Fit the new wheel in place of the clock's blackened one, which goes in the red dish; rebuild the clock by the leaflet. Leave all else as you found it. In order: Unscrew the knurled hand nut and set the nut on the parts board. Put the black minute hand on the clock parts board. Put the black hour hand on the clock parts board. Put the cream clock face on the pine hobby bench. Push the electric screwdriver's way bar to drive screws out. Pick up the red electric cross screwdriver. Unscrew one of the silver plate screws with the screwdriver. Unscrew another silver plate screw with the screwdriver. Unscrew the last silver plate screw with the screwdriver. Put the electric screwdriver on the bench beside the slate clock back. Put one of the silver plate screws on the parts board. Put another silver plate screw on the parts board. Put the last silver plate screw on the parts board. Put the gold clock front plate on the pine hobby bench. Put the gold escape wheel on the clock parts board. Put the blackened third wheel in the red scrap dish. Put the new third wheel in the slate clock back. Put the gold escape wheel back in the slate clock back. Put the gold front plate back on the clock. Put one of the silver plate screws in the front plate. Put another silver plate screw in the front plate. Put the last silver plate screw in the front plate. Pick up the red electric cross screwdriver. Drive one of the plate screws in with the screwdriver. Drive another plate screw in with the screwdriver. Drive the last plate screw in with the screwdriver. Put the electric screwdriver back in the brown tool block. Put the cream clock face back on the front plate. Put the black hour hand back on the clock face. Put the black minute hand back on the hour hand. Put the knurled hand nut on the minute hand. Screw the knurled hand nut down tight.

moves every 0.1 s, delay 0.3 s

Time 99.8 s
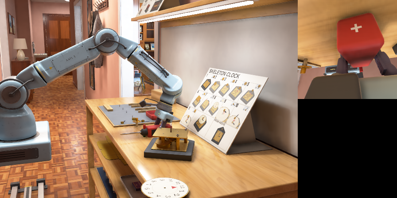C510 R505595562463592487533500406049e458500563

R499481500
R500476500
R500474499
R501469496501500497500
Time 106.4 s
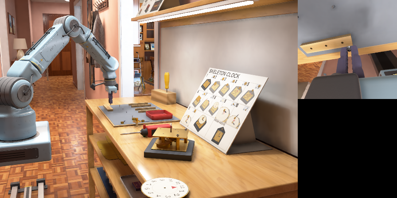C510 R446584663500600500532499405008e406484609

hold
hold
hold
hold
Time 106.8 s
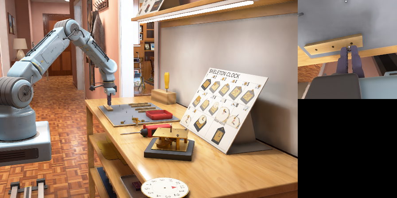C510 R444587666500600500532500405008e405488613

R501504497
R501509495
R501510497
R500508499
R500505500
R500503500
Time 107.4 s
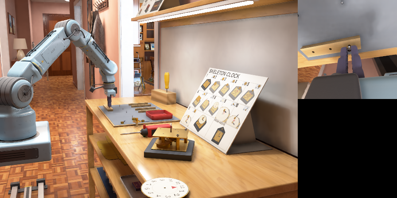C510 R445590665500600500532500405008e406488613

hold
hold
hold
R500500500500500500510
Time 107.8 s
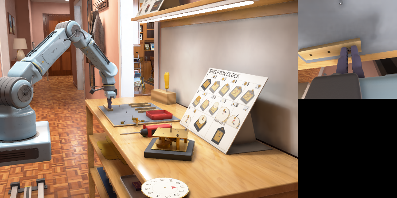C510 R445592665500600500532500405008e407489613

R500500500500500500508
hold
hold
R500499501
R500499502
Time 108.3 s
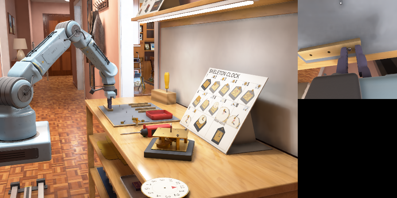C510 R444592665500600500532500405016e407489613

R500492500
R502480497
R508474486
R517480471
R525488458e511481477
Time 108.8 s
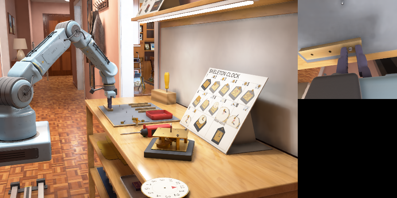C510 R445590665500600500532500405016e406489613

R531492449e515482474
R532494446e518485472
R534495444e519487470
R534495444e519489471
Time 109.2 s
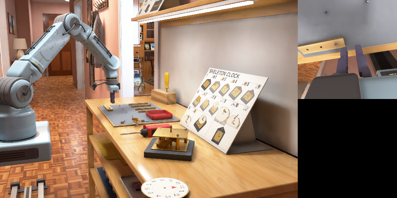C510 R451581654500600500532500405016e409481605

R533495445
R533495444
R533496444
R533495445
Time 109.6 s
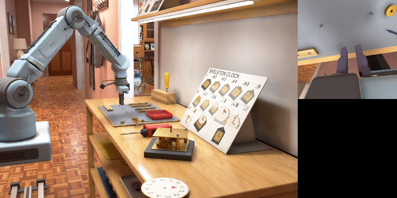C510 R466579630500600500532500405016e416475592

R533495445
R532496445
R532496445
R532495445
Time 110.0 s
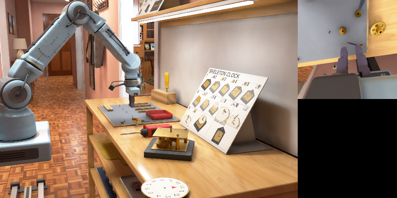C510 R480577606500600500532500405016e425472579

R533495445
R533495444
R533495444
R533495444
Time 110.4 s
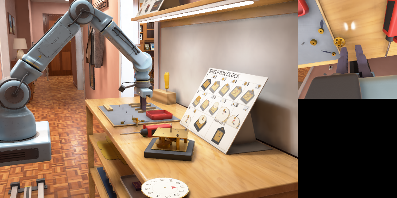C510 R494575582500600500532500405016e433472566

R533496444
R533496444
R533495444
R533495445
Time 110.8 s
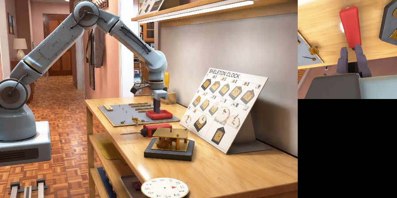C510 R508573558500600500532500405016e441476554

R531496447
R527496453
R520497465
R513498479
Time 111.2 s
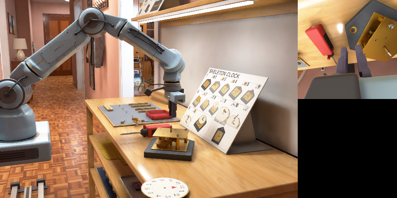C510 R523571534500600500532500405016e450484541

R506500491
hold
hold
R499506500
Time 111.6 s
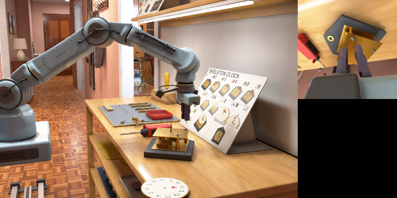C510 R532569518500600501532501405016e456492532

R499513500
R499517500
R500516500
R500513499
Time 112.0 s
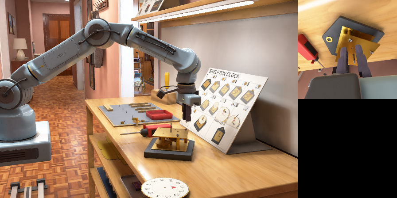C510 R532570517500600500532500405016e456493531

R500509499
R500505499
hold
hold
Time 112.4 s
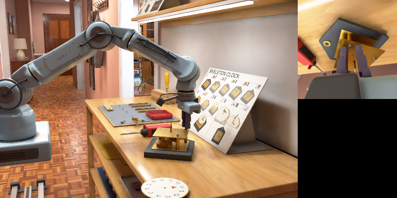C510 R532577517500600500532500405016e458495531

hold
R500499499499500500484
hold
hold
R501500500
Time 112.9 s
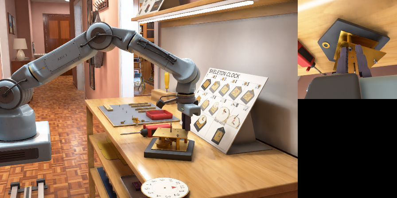C510 R532578517500600500532500405016e458496531

hold
hold
hold
hold
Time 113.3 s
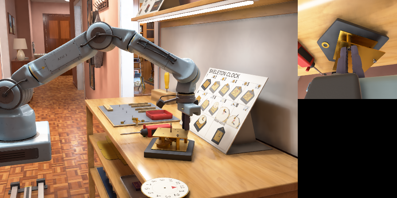C510 R532578517500600500532500405008e458496531

R500490500
R499480502
R494474510
R489476520
R480486534
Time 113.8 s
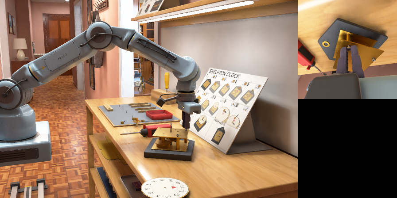C510 R532575517500600500532500405007e458495531

R473498546e481474529
R470504552e481477532
R469505554
R470506553
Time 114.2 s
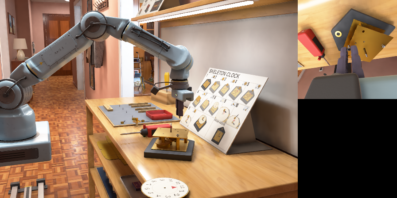C510 R526568528500600500532499405007e452486536

R470506554
R469506555
R469506554
R469506554
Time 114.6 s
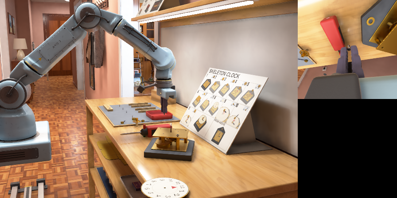C510 R512570551500600499532499405007e444477549

R469506554
R469505554
R469506554501500501500
R469506554
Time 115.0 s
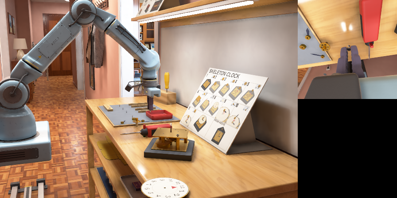C510 R499573575500600499532499405007e436473562

R468506554
R469506555
R469506554
R469506555
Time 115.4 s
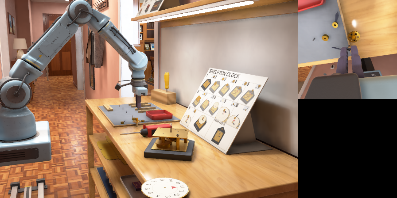C510 R485575598499600500532500405007e428471573

R468506555
R469506554
R469506554e480511531
R469506554
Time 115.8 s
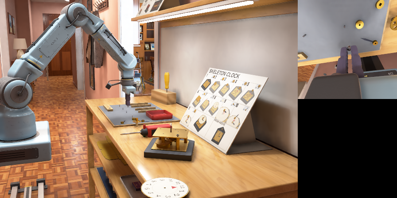C510 R471578622500600500532500405007e421473586

R468506554
R469506554
R469506553
R470505551
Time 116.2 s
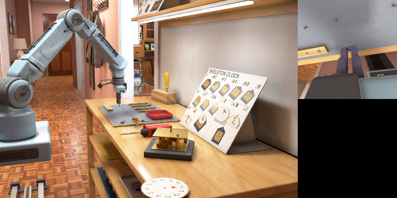C510 R458580645500600500532500405007e413478599

R473506545
R481510532501499500500
R490512518
R496508508
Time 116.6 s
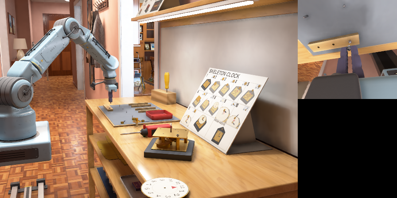C510 R444583668500600500532500405007e406486611

hold
hold
hold
hold
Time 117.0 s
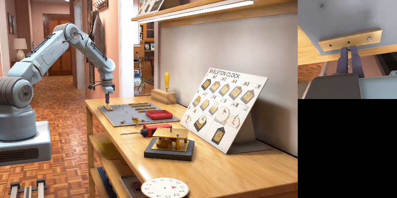C510 R440587675500600500532500405007e403492617

R501504500
R502509500
R502510500
R501508500
R500506500
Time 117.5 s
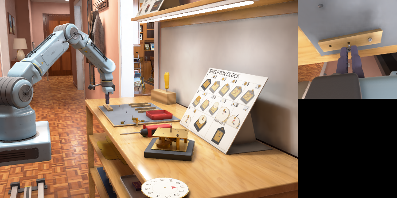C510 R440588675500600500532500405007e403492617

R500505500
hold
hold
R500500500500500500510
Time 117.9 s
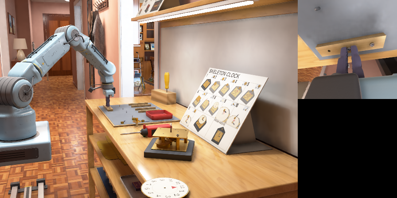C510 R441591675500600500532500405007e404495618

R500500500500500500508
hold
hold
hold
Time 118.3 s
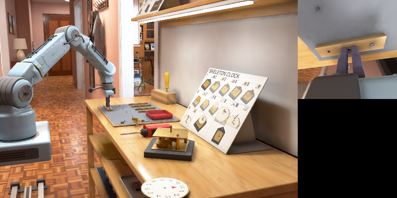C510 R441591675500600500532500405012e404495618

R500499501
R500497502
R501486499
R503475493
R510475477
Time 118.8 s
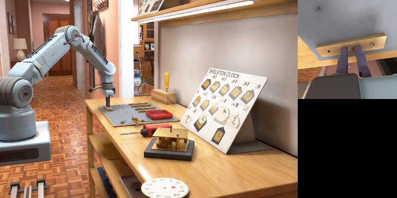C510 R441591675500600500532500405016e404495618

R518483462
R525489450
R527492444
R527495443499501500500
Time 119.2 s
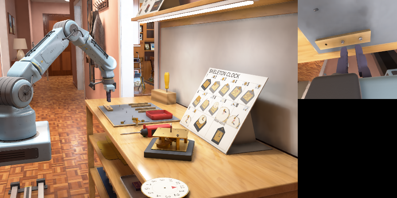C510 R444583669500600500532500405016e404489614

R527495442
R527494442
R527494442
R528495442
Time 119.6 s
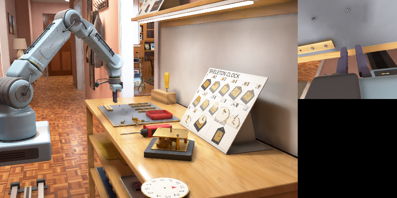C510 R455579645500600500532500405016e410478601

R528495441
R528494441
R527494442
R528495441
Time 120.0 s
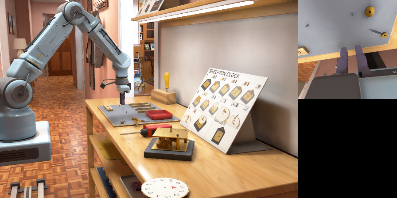C510 R467577620500600500532500405016e417471587

R527494442
R527494442e512498474
R527495441
R527495442
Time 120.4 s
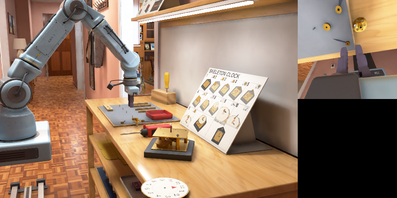C510 R479574594500600500532500405016e423468573

R528494440
R528494442
R528495441
R527495442
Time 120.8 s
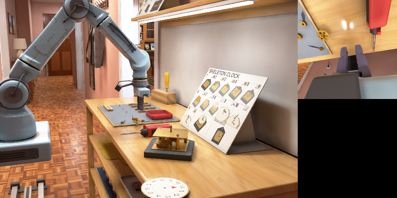C510 R491572569500600500532500405016e429468561

R527494442
R527494442
R527494441
R526495442
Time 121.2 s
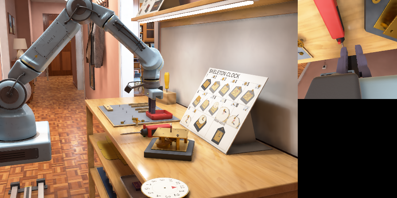C510 R503569544499600500532500405016e436470548

R526495443
R525495447
R522497452
R516504467
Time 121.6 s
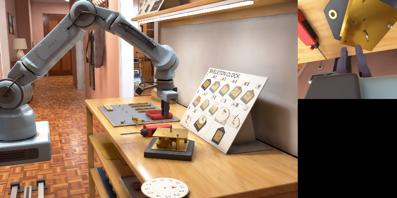C510 R515567518499600500532501405016e444477535

R509511482
R504509494
R501503498499500499500
hold
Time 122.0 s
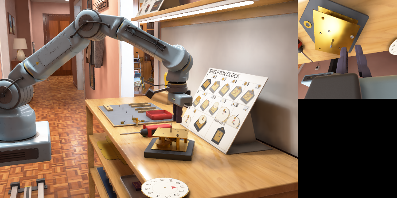C510 R523567500499600500532501405016e451486524

hold
R499508500
R499515500
R499518501
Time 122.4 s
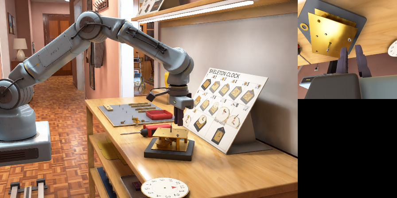C510 R524569500500600500532500405016e452488523

R500517500
R500514499
R500510499
R500504499
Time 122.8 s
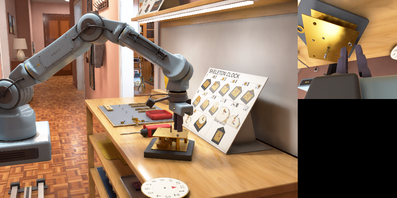C510 R523575500500600500532500405016e453489523

hold
hold
hold
R500500500500500500484
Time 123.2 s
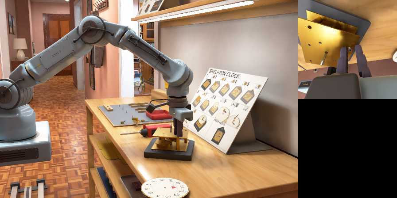C510 R523578499500600500532500405016e454491522

R500500499
hold
hold
hold
hold
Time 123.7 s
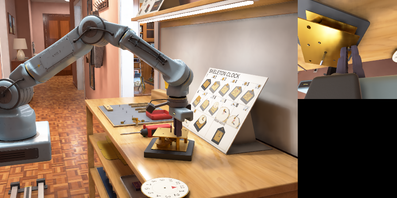C510 R523578499500600500532500405008e454491522

hold
R500490500
R499480502
R496470508
R493468517
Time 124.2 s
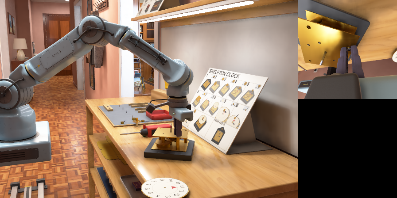C510 R523578499500600500532500405007e454491522

R486476532
R479491545
R476500553
R475504556
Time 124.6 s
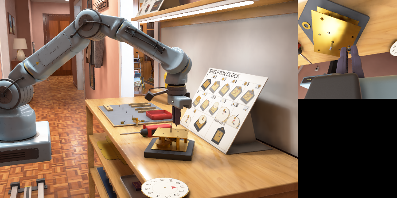C510 R522567503500600500532499405007e450484525

R475506556e484484531
R475507555e484487531
R474507556e484488529
R475506555e485490527
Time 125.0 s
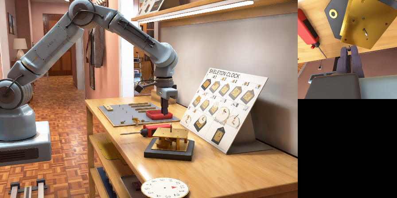C510 R512565524500600499532499405007e441474537

R475506556e485492527
R474507557e485494527
R474506556e486496526
R474506557e486497527
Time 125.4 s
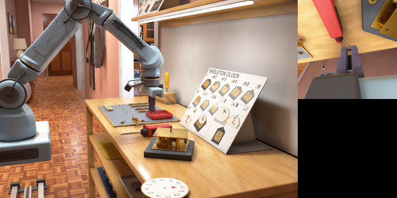C510 R501568548500600499532499405007e435469550

R475506556501500500500e487499528
R474507556
R474507557
R474506557
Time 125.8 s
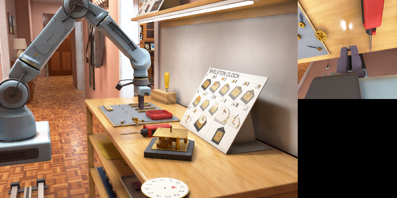C510 R489571573500600499532499405007e428467562

R475506555
R474506555
R474507557
R474506556
